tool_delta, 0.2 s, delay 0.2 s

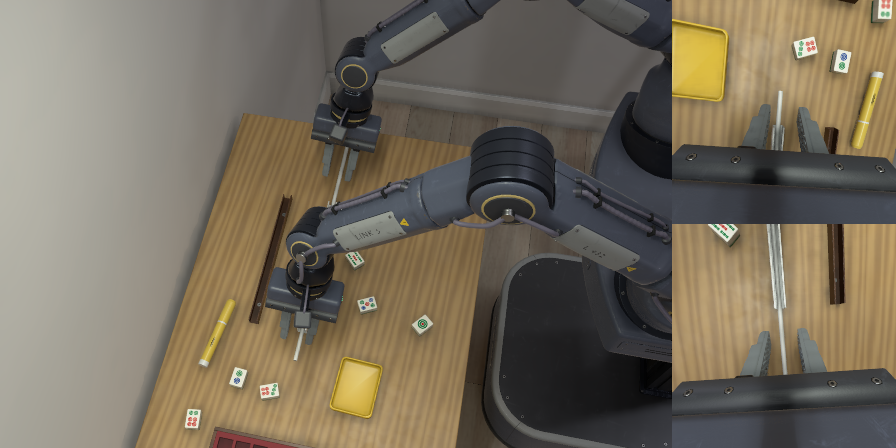R -47 1157 715, -19 93 -31, -97 -13 20, 30. L -112 1157 410, -19 93 -30, -97 -14 21, 30. Camera 2019, -4 89 46, 100 4 0

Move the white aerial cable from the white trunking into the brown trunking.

R488497532499500500490 L489497531500501500490
